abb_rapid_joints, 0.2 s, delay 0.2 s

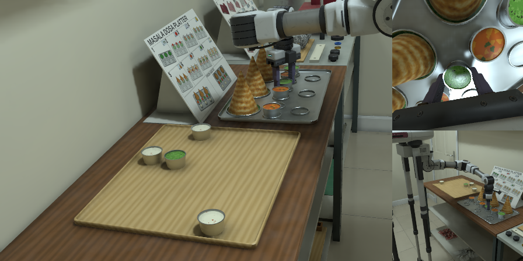R joints 1 83 98 97 98 82 -61, 576 -402 33, 0 -1 -100, -61 -79 1, 54. Torso joints 655. Base. Camera 267 1252 631, 33 -85 -41, -94 -32 -10
MoveAbsJ [1.2,82.9,98.1,96.6,98.2,82.4,-61.1], vmax, fine, tool0;
g_MoveTo 54.2;
Set_torso [654.9];
Set_base [0.0,0.0,0.0];

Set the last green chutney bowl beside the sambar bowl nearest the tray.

g_MoveTo 66.2;
Set_base [-0.1,0.1,0.0];
